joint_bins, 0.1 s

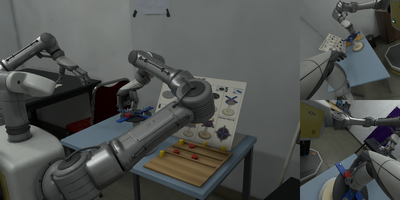R joints 105 47 -65 100 137 -73 -39, 511 35 182, 0 0 -100, -46 89 0, 7, tips 16 35 134, 17 67 134, 7 49 68, -11 46 60. L joints 81 99 -47 95 136 -90 -39, 510 448 235, 0 0 -100, -36 93 0, 104, tips 6 35 118, 25 -136 118, 7 -137 118, -12 -138 114. Torso joints 475. Base. Camera -252 -830 611, 68 66 -31, 68 -73 -5

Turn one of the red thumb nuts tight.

128 128 128 128 128 128 128 0 127 118 130 128 137 130 128 128 128 128 128 128 128 128 128 128 128 128 128 255 128 128 128 128 128 128 128 128 128 128 128 128 128 128 128 128
